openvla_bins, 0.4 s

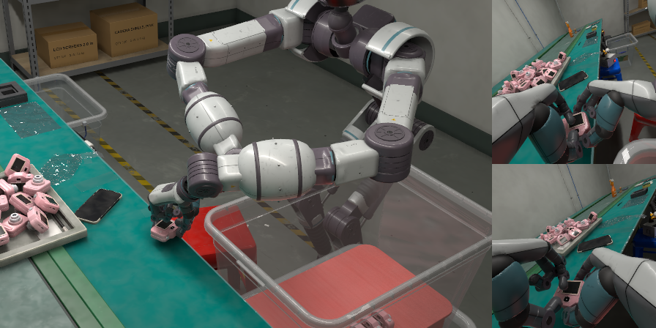R -206 167 1767, -35 87 -34, -90 -22 38, 34, tips 22 20 154, 22 94 155, 8 55 79. L -194 157 1737, 1 77 64, 92 24 -30, 5, tips 24 -39 134, 27 -74 135, 9 -54 85. Camera 1114, 5 -85 -52

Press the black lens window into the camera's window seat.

128 128 128 128 128 128 39 127 128 127 128 128 128 128 128 128 129 124 119 122 127 128 6 128 127 128 128 127 128 128 128 134
